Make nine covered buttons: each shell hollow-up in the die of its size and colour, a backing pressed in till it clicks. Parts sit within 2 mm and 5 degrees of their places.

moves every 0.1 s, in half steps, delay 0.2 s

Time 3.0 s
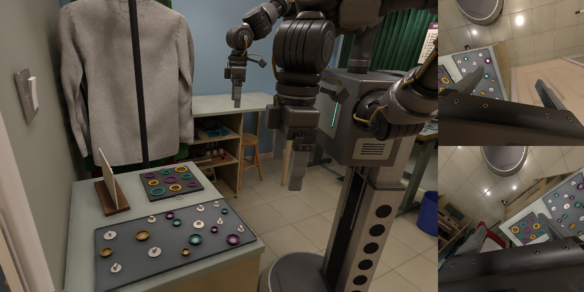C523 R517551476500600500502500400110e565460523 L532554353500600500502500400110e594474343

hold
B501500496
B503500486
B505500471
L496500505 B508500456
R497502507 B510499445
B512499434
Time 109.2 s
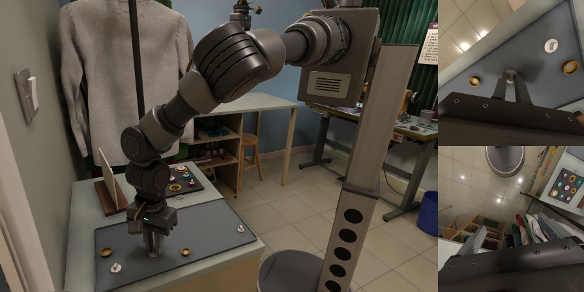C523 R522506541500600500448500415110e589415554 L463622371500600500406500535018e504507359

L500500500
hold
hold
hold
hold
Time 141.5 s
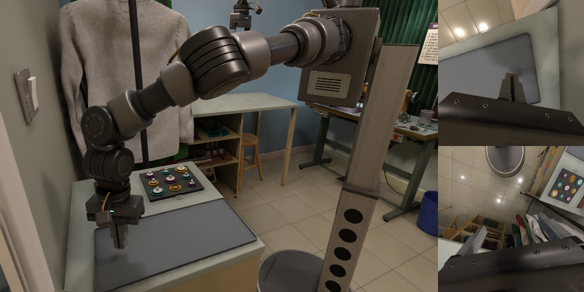C523 R523506541500600500448500415110e589415554 L446612367499600500400499508004e497508367

L528498614
L528500614
L528500613
L529498615
L529500615
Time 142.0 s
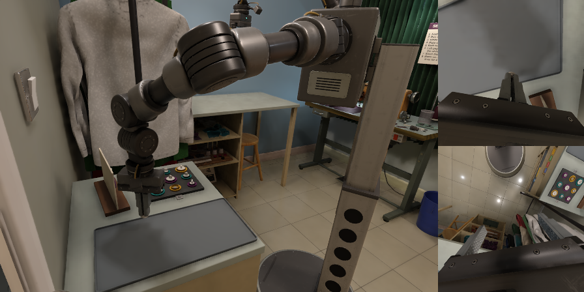C523 R523506541500600500448500415110e589415554 L452610395499600500400499508004e496506367

L528500613
L528500613e463510556
L526500612e458508567
L525504605
L523510593
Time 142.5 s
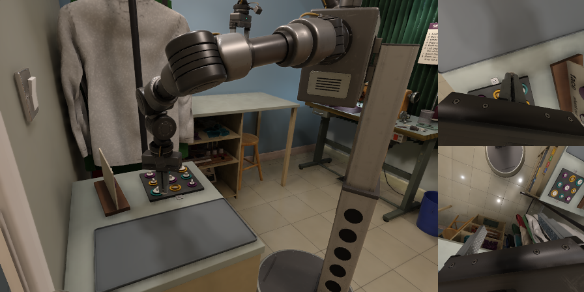C523 R523506541500600500448500415110e589415554 L460610425499600500400499508004e489509378

L519514572
L513516553
L507510526
hold
L500500500
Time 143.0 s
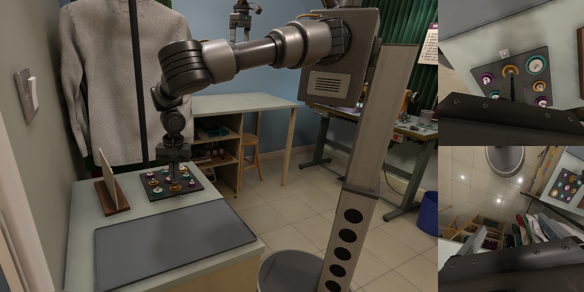C523 R523506541500600500448500415110e589415554 L465613444499600500400499508004e481513393

hold
L500502500
L500514500
L501528498
L501528498
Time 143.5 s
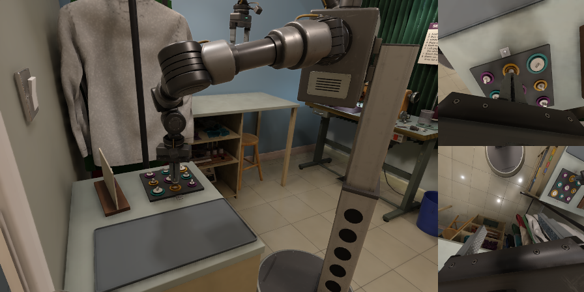C523 R523506541500600500448500415110e589415554 L465614444499600500400499508004e481514394

L499522497
L500518500
L500518500
L500520500
L500524500
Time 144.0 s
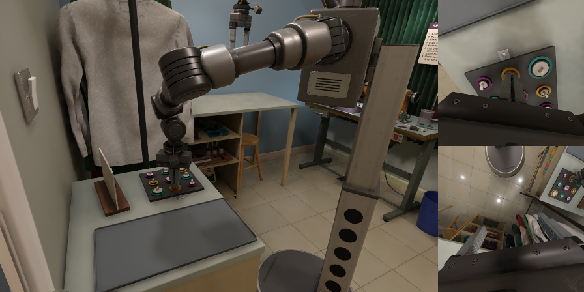C523 R523505541500600500448500415110e589415554 L465619444499600500400499508004e481517395

L500528500
L500530500
hold
hold
hold
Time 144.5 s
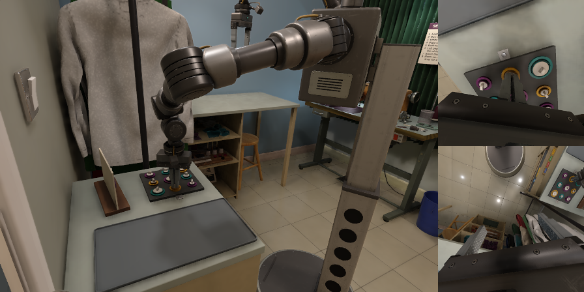C523 R524505541500600500448500415110e589415554 L465619444499600500400499508004e481517396

L500516500
L500504500501500498510
L500500500
hold
hold
L502498501
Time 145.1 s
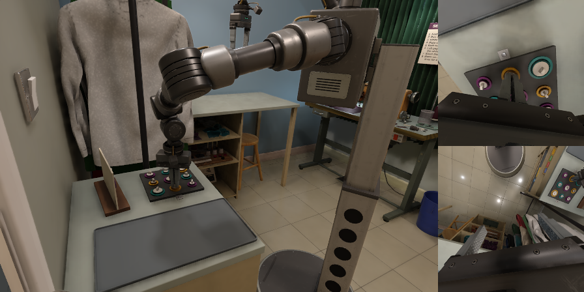C523 R522506541500600500448500415110e589415554 L464619444500600500400500508011e481517395

L502484501
L500464500500500500536
L500444500
L500432500
L502430501e497460490
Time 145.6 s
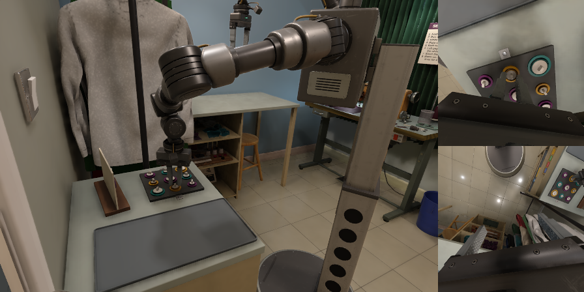C523 R522506541500600500448500415110e589415554 L465616444500600501400500508027e481516394

L503438499
L500452500
L497466501
L500480500
L500488500
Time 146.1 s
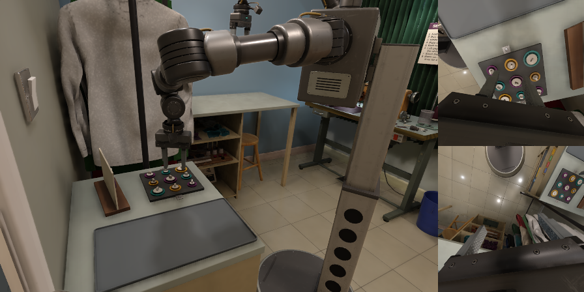C523 R523506541500600500448500415110e589415554 L465600444500600501400499508050e481507391

hold
L502498501
hold
L500500500
hold
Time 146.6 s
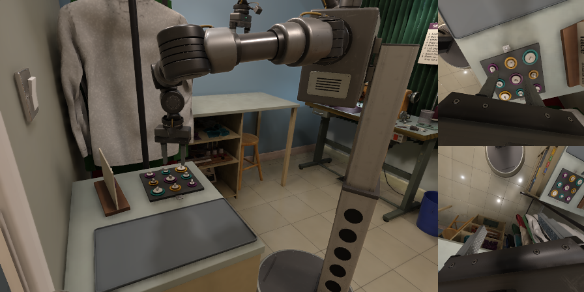C523 R523506541500600500448500415110e589415554 L465597444500600500400500508050e481506390

hold
hold
hold
hold
hold
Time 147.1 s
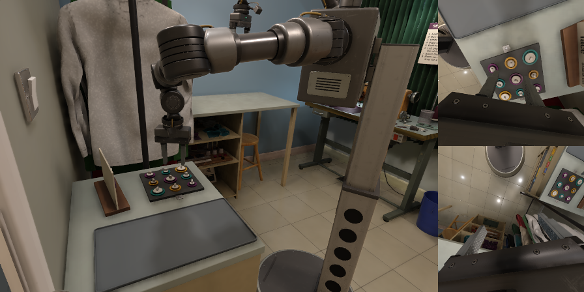C523 R523506541500600500448500415110e589415554 L465597444500600500400500508050e481506390

hold
hold
hold
hold
hold
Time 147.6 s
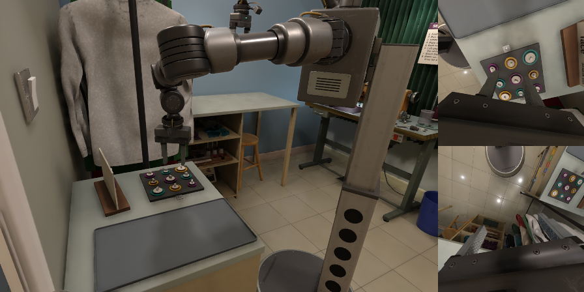C523 R523506541500600500448500415110e589415554 L465597444500600500400500508050e481506390

done
